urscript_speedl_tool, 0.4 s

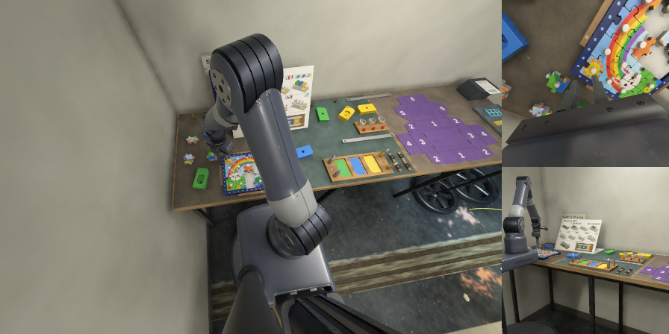R -127 668 413, 1 100 0, 86 -1 -51, 26. Base. Camera 732, 0 88 47, 100 0 0

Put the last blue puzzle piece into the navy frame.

speedl(in_tool([-0.003, -0.156, 0.010, 0.00, 0.00, -0.80]), a=5)
rq_move(194)
set_base([0.000, 0.000, 0.000])
